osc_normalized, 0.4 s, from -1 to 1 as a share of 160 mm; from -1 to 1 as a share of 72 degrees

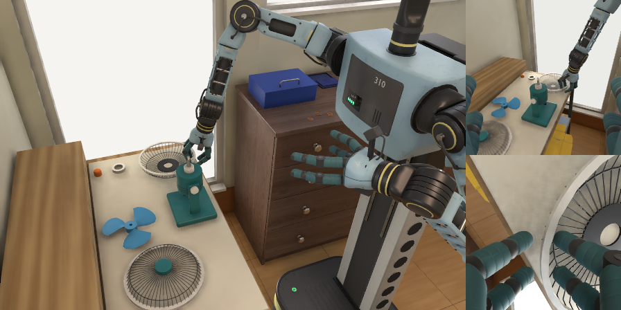R 468 -400 46, 26 -11 -96, 89 -36 28, 17, tips 19 -16 131, 19 17 131, -19 17 131, -19 -17 131. L 361 157 425, 39 -91 -15, -92 -39 -4, 112, tips 19 66 131, 19 -66 131, -19 -66 131, -19 66 131. Base. Camera 763 682 883, -31 -75 -59, -93 37 2

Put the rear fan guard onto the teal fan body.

[0.000, 0.000, 0.000, 0.000, 0.000, 0.000, 1.00, 0.000, 0.046, 0.000, 0.000, -0.039, 0.000, 0.000, -0.039, 0.000, 0.000, 0.037, 0.000, 0.000, 0.000, 0.000, 0.000, 0.000, 0.000, -1.00, 0.000, 0.000, 0.000, 0.000, 0.000, 0.000, 0.000, 0.000, 0.000, 0.000, 0.000, 0.000, 0.000, 0.000, 0.000]
